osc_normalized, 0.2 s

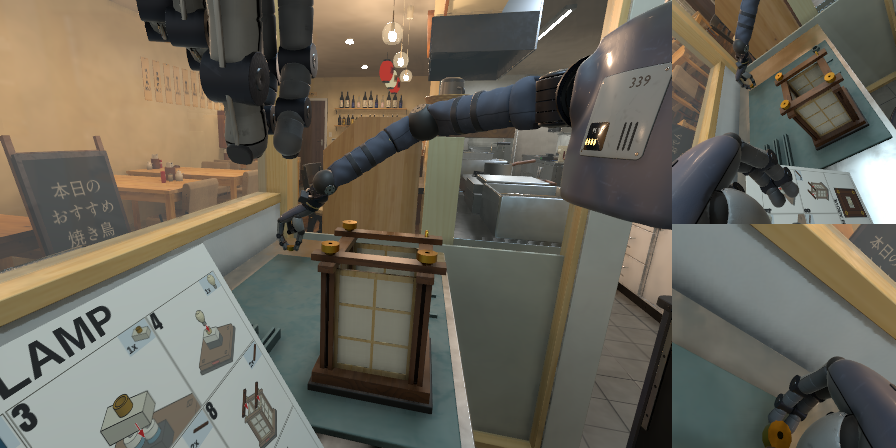R 661 -475 57, 0 0 -100, 95 -32 0, 17, tips 15 29 124, 24 61 125, 6 61 126, -10 41 57, -21 41 52. L 522 369 384, 0 0 -100, 0 100 0, 20, tips 15 -29 124, 24 -65 125, 6 -64 125, -10 -40 66, -21 -39 60. Base. Camera 482 520 380, 4 -97 -24, -100 -5 2

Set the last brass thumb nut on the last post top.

[-0.100, 0.144, 0.074, 0.000, 0.001, 0.171, 0.95, 0.000, 0.000, 0.000, 0.000, 0.000, 0.000, 0.000, 0.000, 0.000, -0.006, 0.005, -0.003, -0.001, 0.003, -0.006, 0.000, 0.000, 0.000, 0.000, 0.000, 0.000, 0.57, 0.000, 0.000, 0.000, 0.000, 0.000, 0.000, 0.000, 0.000, 0.000, 0.000, 0.000, 0.000, 0.000, 0.000, 0.000, 0.000, 0.000, 0.000]
